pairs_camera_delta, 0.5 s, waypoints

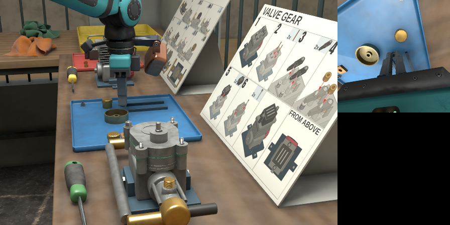R -115 -31 1074, 0 94 34, -3 -34 94, 9. Camera 373, 0 -94 -35

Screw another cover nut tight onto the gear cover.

position x=+31 y=-20 z=-110 rotation rx=+0.1 ry=-34.2 rz=-12.4 grip=-9
